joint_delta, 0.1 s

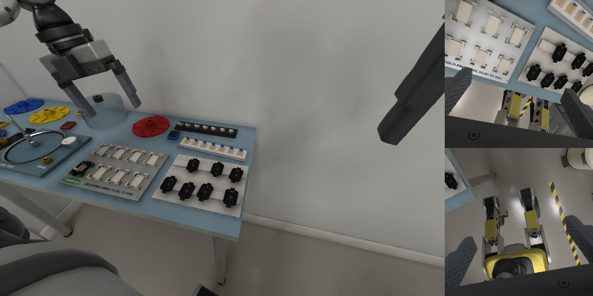R joints 139 34 -88 112 -41 100 -97, 267 -97 334, 0 0 -100, 0 -100 0, 110. L joints 25 99 -5 106 116 -99 42, 331 415 212, 6 -22 -97, 40 -89 23, 110. Torso joints 327. Base. Head 25 42. Camera 116 35 406, 67 31 -67, 42 -91 0

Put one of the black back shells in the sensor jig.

R500500500501499500500500 L584435425507475480517500 B500500500
